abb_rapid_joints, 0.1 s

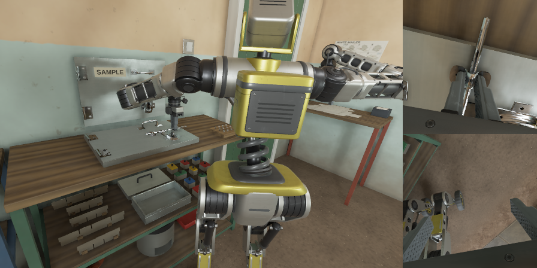R joints 120 89 -96 127 -75 109 -140, 292 -362 254, 0 0 -100, 0 -100 0, 110. L joints 48 55 -53 98 68 -93 -17, 441 308 42, 0 -1 -100, -78 -62 0, 15. Torso joints 382. Base. Camera -603 198 415, 93 -4 -36, -2 -100 6
T_ROB_R: MoveAbsJ [119.8,89.4,-95.9,126.5,-75.0,108.8,-140.5], vmax, fine, tool0;
T_ROB_R: g_MoveTo 110.0;
T_ROB_L: MoveAbsJ [47.7,55.4,-53.0,98.3,68.0,-93.0,-16.8], vmax, fine, tool0;
T_ROB_L: g_MoveTo 14.7;
Set_torso [382.2];
Set_base [0.0,0.0,0.0];

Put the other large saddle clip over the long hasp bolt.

T_ROB_R: MoveAbsJ [119.8,89.3,-96.0,126.5,-75.0,108.8,-140.4], vmax, fine, tool0;
T_ROB_L: MoveAbsJ [47.5,55.3,-53.1,98.1,67.8,-92.7,-16.9], vmax, fine, tool0;
T_ROB_L: g_MoveTo 0.0;
